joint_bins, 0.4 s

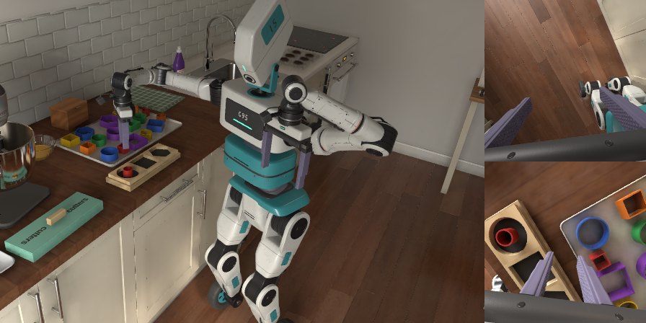R joints 81 76 -69 108 92 -102 49, 403 -403 94, 1 0 -100, -30 -95 0, 45. L joints 163 65 -124 105 -54 115 -141, 320 360 311, 0 0 -100, 0 -100 0, 128. Torso joints 379. Base. Camera 1234 1130 1017, -61 -62 -50, -74 66 8

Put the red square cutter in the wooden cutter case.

123 149 130 126 129 131 49 89 128 128 128 128 128 128 128 255 128 128 128 128
